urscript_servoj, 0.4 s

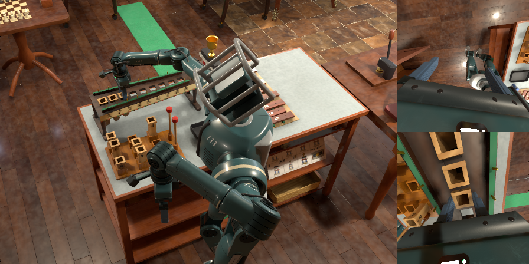R joints 81 66 -93 52 -86 79 -36, 472 -597 181, 0 0 -100, 37 -93 0, 41. L joints 3 126 31 116 -42 99 -141, 292 297 511, 0 0 -100, 0 -100 0, 110. Torso joints 493. Base. Camera 283 1056 1577, -8 -70 -71, -100 9 2
servoj([1.4149, 1.1562, -1.6250, 0.9093, -1.4983, 1.3728, -0.6312]) # right
rq_move(160) # right
servoj([0.0567, 2.2003, 0.5359, 2.0324, -0.7382, 1.7217, -2.4533]) # left
rq_move(0) # left
set_torso([0.493])
set_base([0.000, 0.000, 0.0000])

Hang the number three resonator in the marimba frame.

servoj([1.4139, 1.1558, -1.6245, 0.9071, -1.4984, 1.3719, -0.6329]) # right
rq_move(125) # right
